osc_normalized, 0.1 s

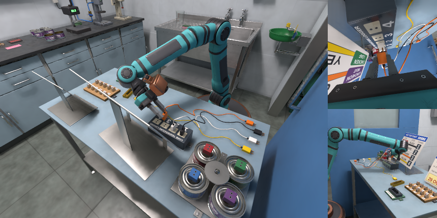R 770 123 125, -23 81 -54, -96 -28 0, 24. Base. Camera 1059 501 584, -45 -59 -67, -78 63 -2

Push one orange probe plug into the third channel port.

[0.001, 0.000, -0.017, 0.000, 0.000, 0.000, 1.00, 0.000, 0.000, 0.000]
